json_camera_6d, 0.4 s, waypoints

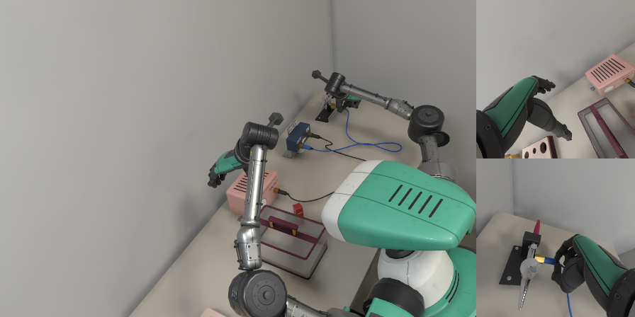R 406 -187 1734, 3 66 75, 76 -50 41, 0, tips 14 40 104, 19 55 109, 7 45 62, -10 43 56, -22 42 51. L 2 66 1156, 17 76 62, 83 23 -51, 96, tips 15 12 123, 21 -106 124, 4 -106 125, -13 -107 122, -28 -104 102. Base. Camera 1053, -17 -76 -62
{"right": {"position": [0.406, -0.187, 1.734], "rotation": [-0.648, -0.560, 0.517, 0.761, -0.500, 0.412], "gripper": 0.000, "thumb": [0.014, 0.040, 0.104], "index": [0.019, 0.055, 0.109], "middle": [0.007, 0.045, 0.062], "ring": [-0.010, 0.043, 0.056], "little": [-0.022, 0.042, 0.051]}, "left": {"position": [0.002, 0.066, 1.156], "rotation": [0.535, -0.604, 0.591, 0.827, 0.234, -0.511], "gripper": 0.096, "thumb": [0.015, 0.012, 0.123], "index": [0.021, -0.106, 0.124], "middle": [0.004, -0.106, 0.125], "ring": [-0.013, -0.107, 0.122], "little": [-0.028, -0.104, 0.102]}, "base": [0.000, 0.000, 0.000]}

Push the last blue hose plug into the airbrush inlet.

{"right": {"position": [0.411, -0.187, 1.732], "rotation": [-0.702, -0.522, 0.484, 0.712, -0.534, 0.456], "gripper": 0.000, "thumb": [0.019, 0.046, 0.102], "index": [0.022, 0.043, 0.102], "middle": [0.007, 0.045, 0.062], "ring": [-0.011, 0.043, 0.056], "little": [-0.022, 0.042, 0.051]}, "left": {"position": [-0.001, 0.067, 1.159], "rotation": [0.535, -0.605, 0.590, 0.827, 0.232, -0.513], "gripper": 0.096, "thumb": [0.015, 0.012, 0.123], "index": [0.021, -0.106, 0.124], "middle": [0.004, -0.106, 0.125], "ring": [-0.013, -0.107, 0.122], "little": [-0.028, -0.104, 0.102]}, "base": [0.001, 0.000, 0.004]}
